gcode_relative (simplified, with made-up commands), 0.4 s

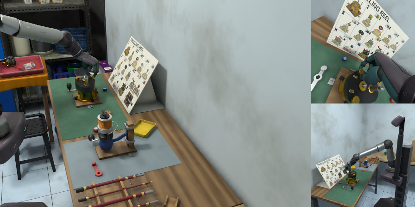R 396 462 128, 0 0 -100, 99 15 0, 2, tips 8 34 125, 24 60 126, 6 44 70, -10 41 63, -21 40 57. Base. Camera 639 -1053 794, 5 88 -48, 100 -5 3

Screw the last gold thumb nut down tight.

G91 G1 X0.0 Y0.0 Z0.0 A0.0 B0.0 C0.0 S0.0
M100 (thumb) 4.4 1.3 -2.5
M100 (index) -2.2 -0.2 -1.0
